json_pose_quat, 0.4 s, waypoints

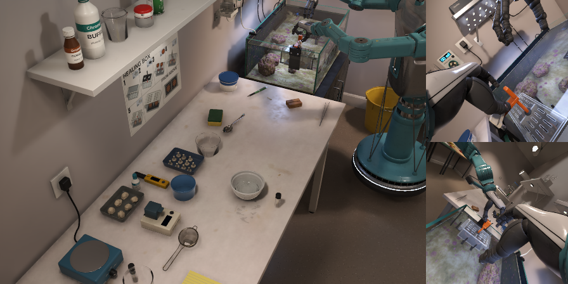R 588 -220 254, 12 33 -93, 30 88 35, 88, tips 15 -5 124, 21 98 125, 4 99 125. L 648 -82 196, 39 -31 -87, -67 55 -50, 30, tips 17 -15 124, 16 -76 125, 7 -44 74. Base. Camera 771 2164 1288, 12 -77 -63, -99 -14 -2
{"right": {"position": [0.588, -0.220, 0.254], "rotation": [0.033, 0.162, 0.970, 0.177], "gripper": 0.088, "thumb": [0.015, -0.005, 0.124], "index": [0.021, 0.098, 0.125], "middle": [0.004, 0.099, 0.125]}, "left": {"position": [0.648, -0.082, 0.196], "rotation": [0.110, -0.416, 0.872, -0.233], "gripper": 0.030, "thumb": [0.017, -0.015, 0.124], "index": [0.016, -0.076, 0.125], "middle": [0.007, -0.044, 0.074]}, "base": [0.000, 0.000, 0.000]}

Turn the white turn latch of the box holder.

{"right": {"position": [0.588, -0.220, 0.253], "thumb": [0.016, -0.005, 0.125]}, "left": {"position": [0.643, -0.081, 0.199], "rotation": [0.112, -0.415, 0.872, -0.234], "gripper": 0.021, "thumb": [0.012, -0.024, 0.123], "index": [0.016, -0.075, 0.125]}}
